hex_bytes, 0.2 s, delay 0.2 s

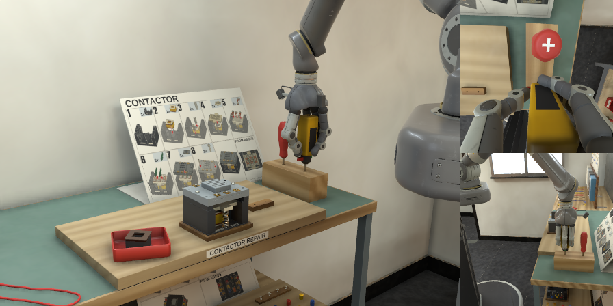R 205 332 1340, 2 100 2, 80 -3 60, 40, tips 0 -23 174, 30 11 174, 0 41 178, -30 10 174. Base. Camera 1321, 0 25 97, 100 -1 0

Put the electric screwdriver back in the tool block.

8048267CF8008008006258006DC80880094480C8009227F3800941818800800800
